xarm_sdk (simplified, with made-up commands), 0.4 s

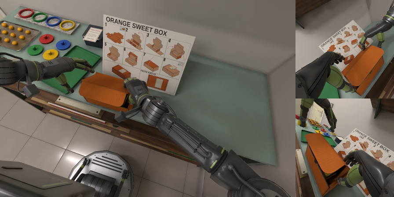R 453 -120 984, 19 34 -92, 77 53 36, 55, tips 15 13 125, 21 84 125, 4 80 125, -13 81 121, -28 82 109. L 419 61 1049, 18 -23 -95, -88 39 -27, 94, tips 15 8 124, 21 -102 125, 4 -102 126, -13 -101 122, -27 -99 105. Base. Camera 184 -249 1510, 46 7 -89, 28 -96 6
right.set_servo_cartesian([452.8, -119.8, 984.0, 158.9, -9.0, 128.0])
right.set_gripper_position(483)
right.move_thumb(14.5, 12.7, 124.5)
right.move_index(20.8, 84.2, 124.8)
right.move_middle(4.1, 80.3, 125.3)
right.move_ring(-13.0, 80.5, 121.2)
right.move_little(-27.5, 82.3, 109.3)
left.set_servo_cartesian([419.4, 61.2, 1049.3, -164.4, -7.7, -116.0])
left.set_gripper_position(835)
left.move_thumb(14.6, 7.8, 123.9)
left.move_index(20.9, -101.6, 125.3)
left.move_middle(3.9, -101.6, 125.6)
left.move_ring(-12.6, -100.5, 122.0)
left.move_little(-27.5, -98.8, 105.2)
base.move(0.0, 0.0, 0.0)

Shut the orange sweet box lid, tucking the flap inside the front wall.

right.set_servo_cartesian([452.6, -120.0, 984.0, 158.9, -9.0, 128.0])
right.set_gripper_position(472)
right.move_thumb(14.8, 12.9, 124.5)
right.move_index(20.7, 81.7, 125.3)
right.move_middle(4.1, 80.8, 125.2)
right.move_ring(-13.0, 80.4, 121.2)
right.move_little(-27.6, 82.6, 109.3)
left.set_servo_cartesian([410.9, 30.1, 1044.4, -170.9, -3.7, -100.1])
left.set_gripper_position(840)
left.move_thumb(14.7, 8.1, 123.8)
left.move_index(20.8, -101.5, 125.4)
left.move_middle(3.9, -101.3, 125.3)
left.move_ring(-12.6, -102.3, 121.9)
left.move_little(-28.2, -101.0, 103.8)
base.move(0.1, 0.0, 0.0)
